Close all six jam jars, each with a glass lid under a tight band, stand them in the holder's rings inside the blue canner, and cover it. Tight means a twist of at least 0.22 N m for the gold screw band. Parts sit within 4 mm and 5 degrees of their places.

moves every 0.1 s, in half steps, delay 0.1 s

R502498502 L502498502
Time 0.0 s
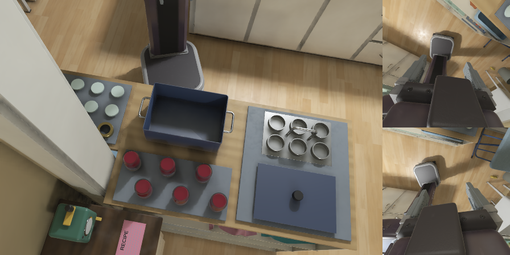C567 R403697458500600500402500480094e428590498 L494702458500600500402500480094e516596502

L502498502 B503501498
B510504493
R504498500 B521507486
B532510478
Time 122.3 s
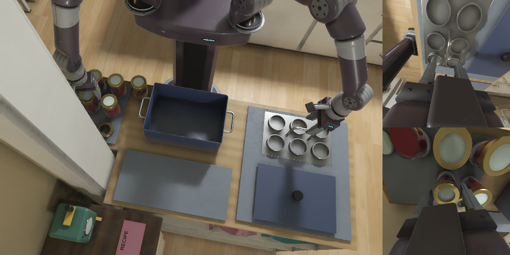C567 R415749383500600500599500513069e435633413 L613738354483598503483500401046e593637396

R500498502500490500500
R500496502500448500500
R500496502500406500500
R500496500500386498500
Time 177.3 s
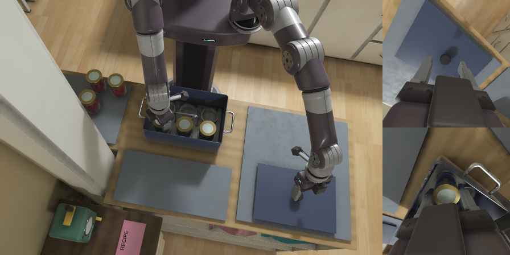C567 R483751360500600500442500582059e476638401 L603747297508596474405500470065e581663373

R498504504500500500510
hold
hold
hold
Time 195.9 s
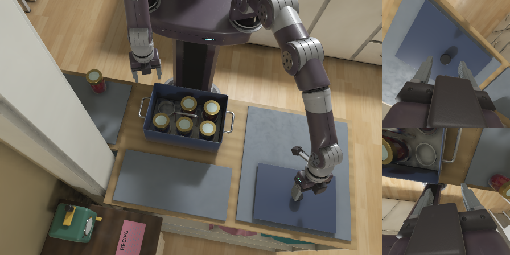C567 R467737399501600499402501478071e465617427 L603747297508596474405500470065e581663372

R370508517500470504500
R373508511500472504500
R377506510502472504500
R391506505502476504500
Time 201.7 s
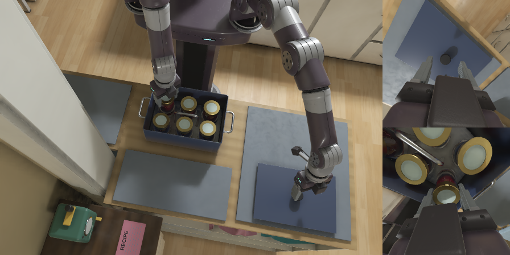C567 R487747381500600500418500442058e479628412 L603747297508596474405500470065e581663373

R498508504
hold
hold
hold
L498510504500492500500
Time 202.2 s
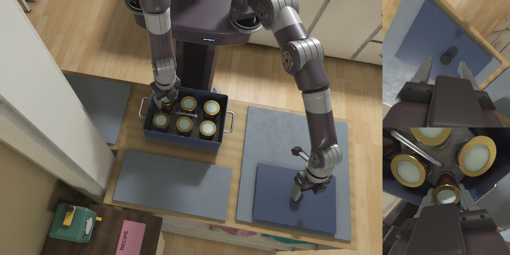C567 R487749381500600500418500442058e479630411 L603747297508596474405500470065e581663373

L498524504500482500500
R498506504 L498540502500478498500
R498514504 L496550502498478498500
R500514504 L498552502498486500500
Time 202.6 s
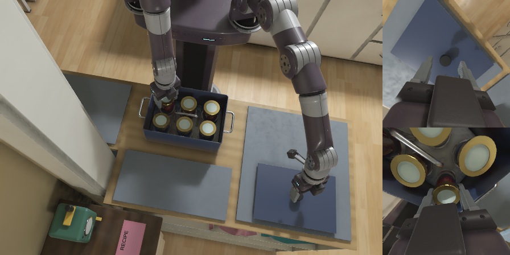C567 R487750381500600500418500442058e479630410 L603752297511596475408500460065e580667371

R500508504 L498546504
L498528504
R498504504500500500510 L498512504500500500461
hold
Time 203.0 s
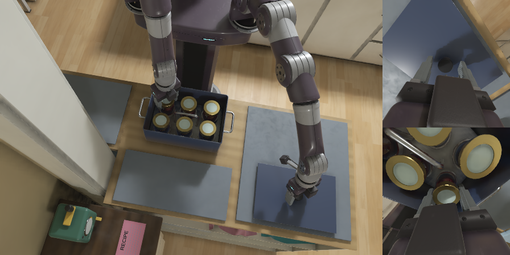C567 R487752381500600500418499442058e480632409 L603763297512596476411500454065e580675370

hold
hold
R498496502
R498482502
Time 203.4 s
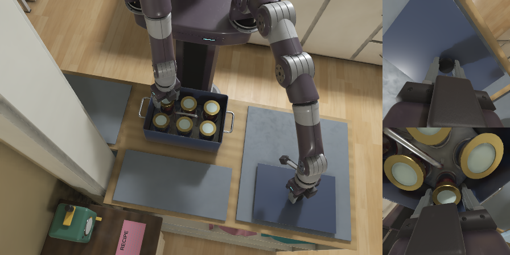C567 R487753381499600500418499442068e480632409 L603763297512596476411500454035e580676370

R498462502
R498434502
R490414501500506500509 L498494502
R454418502502532500500 L500480502
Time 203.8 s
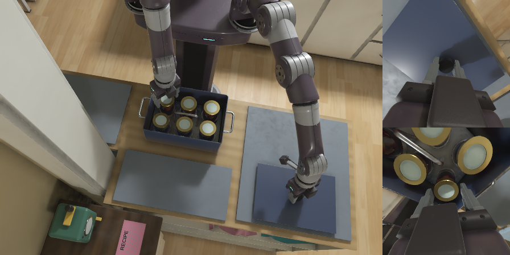C567 R487744381500600499418499442068e478626413 L603763297512596476411500454035e580676370

R415432503502558500516 L498464502
R395444505500570500500 L498454502
R395454507500570500506 L496462504498500498500
R407460506502562500500 L498472504
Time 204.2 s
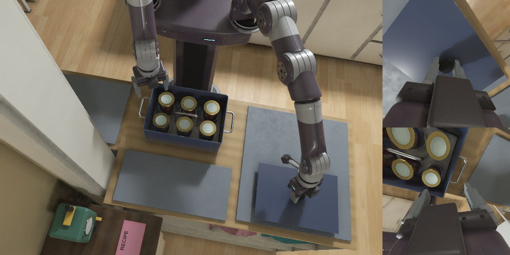C567 R472729382500600500403500474086e468616423 L603758296512596476411500454035e579672371

R427470504502550502500
R450480502500536504500
R466488503500524502500
R482494504
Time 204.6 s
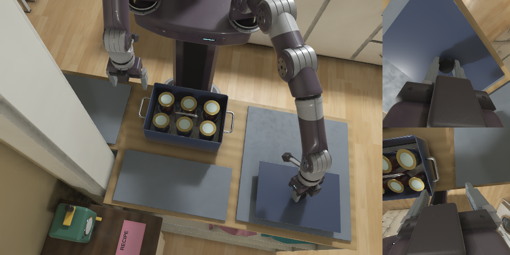C567 R457723382501600500401501512092e461613428 L603756297513596476411500454035e579669371

hold
hold
hold
L498474504
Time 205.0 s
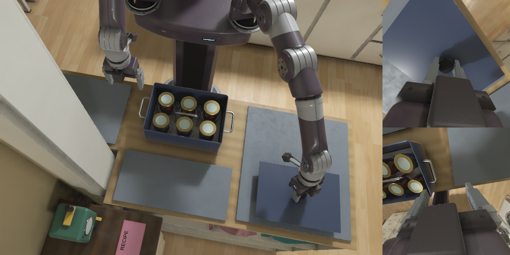C567 R455722383500600500401500517092e460613428 L603756296513596476411500454035e579669371

L492452505
L475424512
L454412520
L425418530
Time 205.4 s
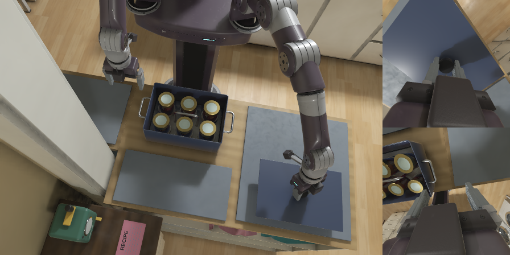C567 R455722383500600500401500517092e460613428 L601748297513596475411500454035e578661372

L404438538
L394460543
L388476545
L388490549
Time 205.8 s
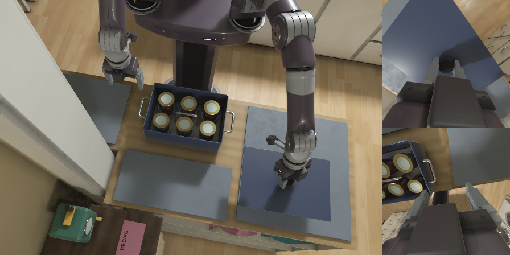C567 R454722383500600500401500517092e460613428 L583735305513596475411500454035e567644379

L389494555
L392496563
L394494569
L400494574
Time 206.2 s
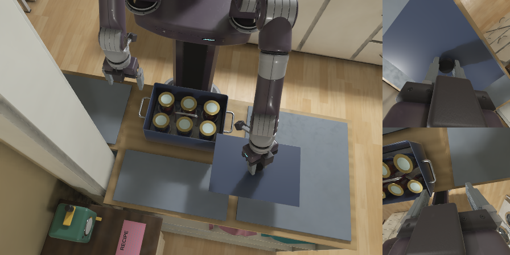C567 R454722383500600500401500517092e460613428 L557734318514596475411501454035e552634388

L403496576
L405498580502502502500
L409496581
L411496585
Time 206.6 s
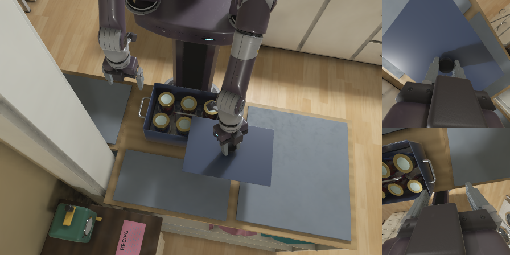C567 R454722383500600500401500517092e460613428 L539734332513596475411500454035e544630395

L412496589
L416498591
L420498588
L431498579
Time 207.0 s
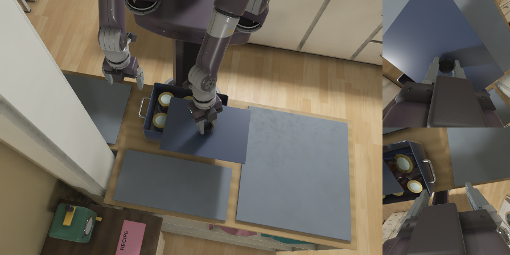C567 R454722383500600500401500517092e460613428 L520734351513596475411500454035e536627406

L444498566
L460498549
L473496534
L488496519
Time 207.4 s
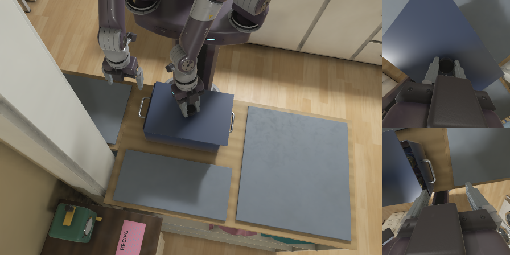C567 R454722383500600500401500517092e460613428 L508734365513596475411500454035e530626413

L497498508
hold
hold
hold
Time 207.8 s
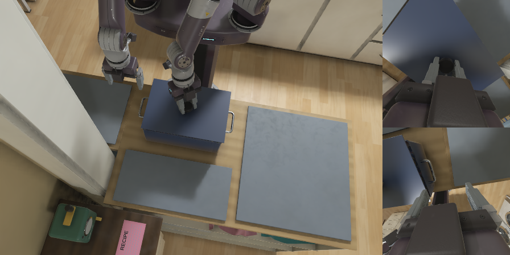C567 R454722383500600500401500517092e460613428 L506734367513596476411500455035e529626414

hold
hold
L504496502
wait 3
L498500506
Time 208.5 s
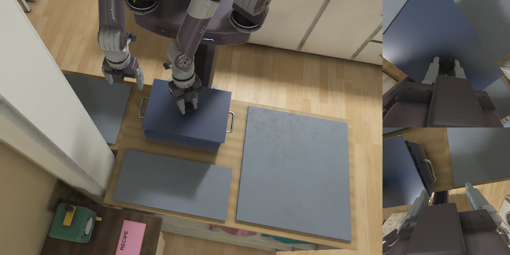C567 R454722383500600500401500517092e460613428 L507734367513596476411500455035e530626414

L495506510
L495510508
L500512504
L502512502
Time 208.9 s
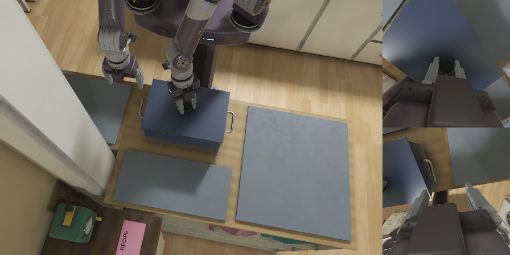C567 R454722383500600500401500517092e460613428 L506737368513596476411501454035e528627413

L502508502
hold
hold
hold
L500498502
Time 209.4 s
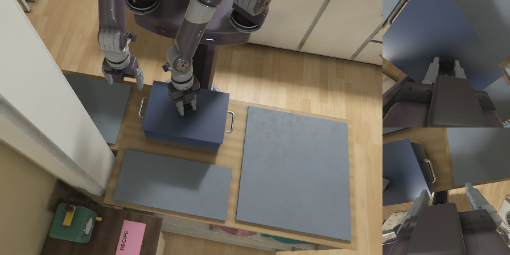C567 R454722383500600500401500517092e460613428 L506739368513596476411500455035e528629413

L500500502
L502500502
L502502502498500500531
hold
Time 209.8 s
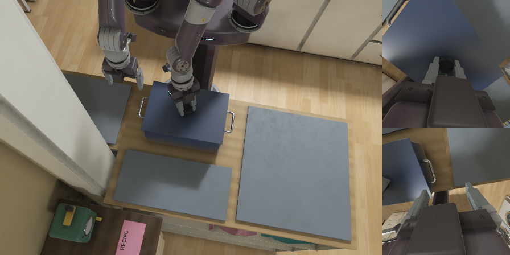C567 R454722383500600500401500517092e460613428 L506740367513596476411500455035e527629412

hold
hold
L502496502
L502480502
L506462500502500502500
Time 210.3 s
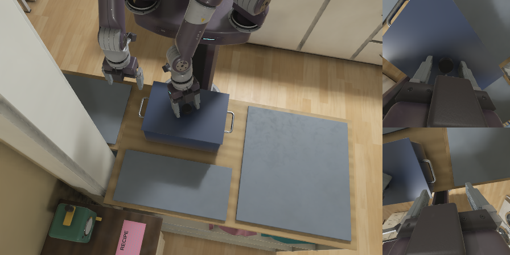C567 R454722383500600500401500517092e460613428 L506739368513596475411500454066e527629412

L527448486508500505500
L553442468515498507500
L572442454521498510500
L581446449523500512500
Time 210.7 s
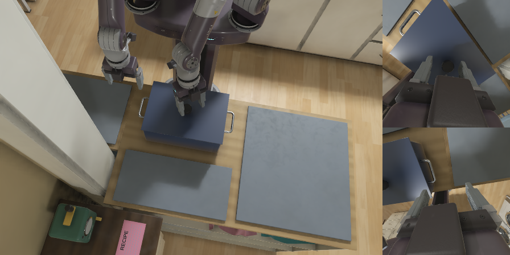C567 R454722383500600500401500517092e460613428 L511729364510598481411500454066e534622413

L572456454521500510500
L559464465517500507500
L542472475512500505500
L525482486506500502500
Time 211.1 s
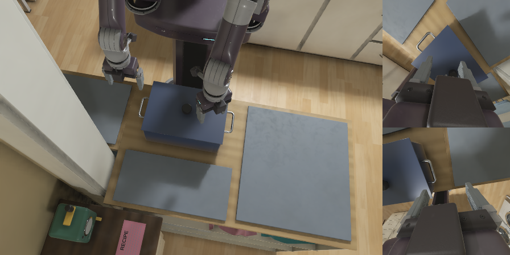C567 R454722383500600500401500517092e460613428 L526720354501600497411500454066e544619407

L512492495504500500500
hold
hold
L500498502
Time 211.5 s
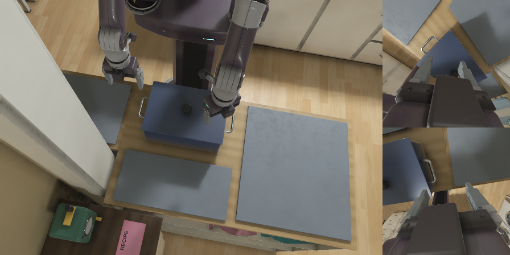C567 R454722383500600500401500517092e460613428 L529718352500600500411500455066e546619405

hold
hold
hold
hold
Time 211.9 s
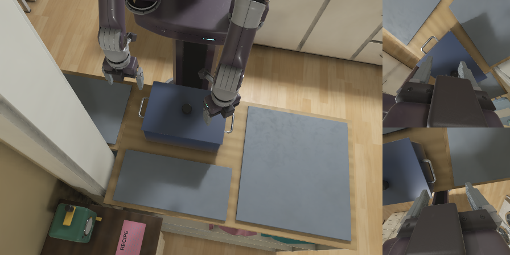C567 R454722383500600500401500517092e460613428 L529717352500600500411500455066e546619405

hold
hold
hold
hold
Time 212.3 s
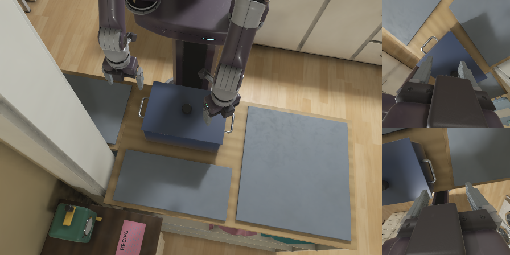C567 R454722383500600500401500517092e460613428 L529717352500600500411500455066e546619405

done
